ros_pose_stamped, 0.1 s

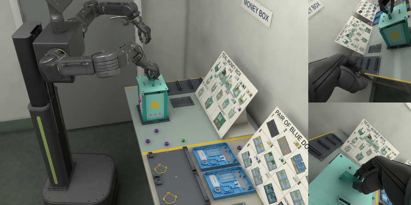R 496 -26 222, 1 4 -100, 98 19 2, 7, tips 12 28 105, 20 47 106, 5 49 105, -8 36 47, -18 35 43. L 431 327 259, 0 0 -100, -88 48 0, 15, tips 13 -25 104, 20 -53 105, 5 -53 105, -8 -34 55, -18 -33 50. Base. Camera 594 -1472 1092, -5 82 -58, 100 5 -2
right_pose: {position: {x: 0.4962, y: -0.0262, z: 0.2223}, orientation: {x: -0.636, y: -0.772, z: -0.017, w: 0.008}}
right_gripper: {position: 0.0073}
right_thumb: {thumb_x: 0.0118, thumb_y: 0.0281, thumb_z: 0.1046}
right_index: {index_x: 0.0203, index_y: 0.0473, index_z: 0.1060}
right_middle: {middle_x: 0.0051, middle_y: 0.0487, middle_z: 0.1051}
right_ring: {ring_x: -0.0082, ring_y: 0.0356, ring_z: 0.0473}
right_little: {little_x: -0.0184, little_y: 0.0353, little_z: 0.0430}
left_pose: {position: {x: 0.4311, y: 0.3265, z: 0.2594}, orientation: {x: 0.510, y: -0.860, z: 0.000, w: 0.001}}
left_gripper: {position: 0.0148}
left_thumb: {thumb_x: 0.0126, thumb_y: -0.0255, thumb_z: 0.1044}
left_index: {index_x: 0.0198, index_y: -0.0531, index_z: 0.1052}
left_middle: {middle_x: 0.0049, middle_y: -0.0526, middle_z: 0.1049}
left_ring: {ring_x: -0.0080, ring_y: -0.0343, ring_z: 0.0551}
left_little: {little_x: -0.0183, little_y: -0.0331, little_z: 0.0497}
base: {forward: 0.0000, left: 0.0000, turn_left: 0.000}

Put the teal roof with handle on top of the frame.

right_pose: {position: {x: 0.4958, y: -0.0276, z: 0.2157}, orientation: {x: -0.636, y: -0.772, z: -0.021, w: 0.009}}
right_gripper: {position: 0.0000}
right_thumb: {thumb_x: 0.0136, thumb_y: 0.0421, thumb_z: 0.1006}
right_index: {index_x: 0.0184, index_y: 0.0389, index_z: 0.1030}
right_middle: {middle_x: 0.0048, middle_y: 0.0430, middle_z: 0.1023}
right_ring: {ring_x: -0.0083, ring_y: 0.0348, ring_z: 0.0480}
right_little: {little_x: -0.0182, little_y: 0.0354, little_z: 0.0431}
left_pose: {position: {x: 0.4311, y: 0.3267, z: 0.2594}, orientation: {x: 0.510, y: -0.860, z: 0.000, w: 0.001}}
left_thumb: {thumb_x: 0.0129, thumb_y: -0.0250, thumb_z: 0.1044}
left_index: {index_x: 0.0198, index_y: -0.0526, index_z: 0.1053}
left_middle: {middle_x: 0.0049, middle_y: -0.0525, middle_z: 0.1047}
left_ring: {ring_x: -0.0081, ring_y: -0.0344, ring_z: 0.0544}
left_little: {little_x: -0.0177, little_y: -0.0329, little_z: 0.0493}
base: {forward: 0.0001, left: 0.0001, turn_left: 0.000}
